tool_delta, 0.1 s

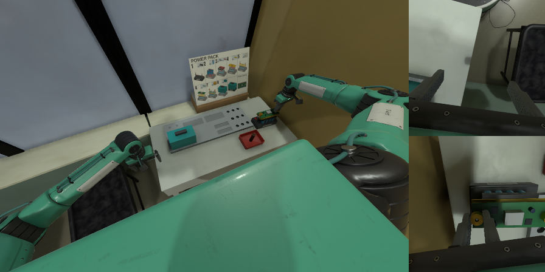R 474 642 632, 0 100 0, -89 0 -46, 20. L -284 648 260, 0 100 0, -91 0 -41, 110. Base. Camera 1494, 0 83 55, 100 0 0

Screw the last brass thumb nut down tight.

R500500500500500500480 L500500500500500500500
